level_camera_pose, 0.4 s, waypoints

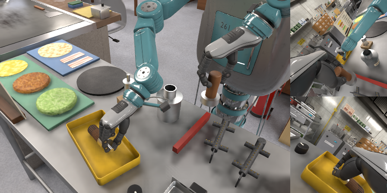R -94 505 413, -19 93 -31, -76 -34 -56, 0, tips 16 38 124, 16 58 125, 7 45 63. L 175 312 469, 0 100 0, 98 0 21, 23, tips 15 -27 124, 23 -65 125, 6 -64 126. Base. Camera 544, 0 62 79, 100 -1 0
R477626353481593469424466444000t500500500i500500500m500500500 L544578367500600500598500521023t500500500i500500500m500500500 B500500500

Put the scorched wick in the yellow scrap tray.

R476628352481593469424466444000t500499500i500501500 L544578367500600500598500521008t501481494i499509498m500509497
